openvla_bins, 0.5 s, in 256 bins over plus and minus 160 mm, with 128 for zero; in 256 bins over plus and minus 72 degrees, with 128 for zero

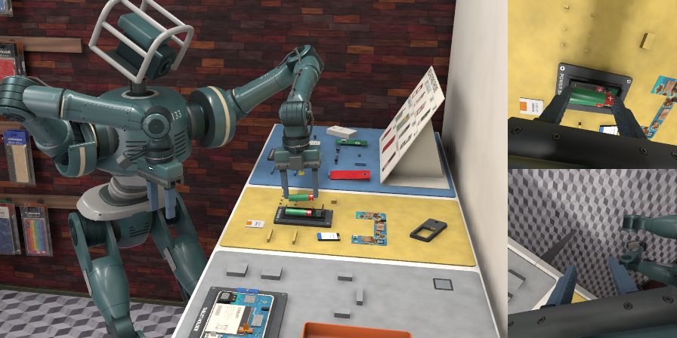R -211 92 1510, 0 93 36, -71 -25 66, 50. L 120 61 1670, 10 94 33, 98 -4 -19, 64. Base. Camera 716, 0 -93 -36

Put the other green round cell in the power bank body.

128 128 128 128 128 128 116 125 133 128 128 128 128 124 128 128 128
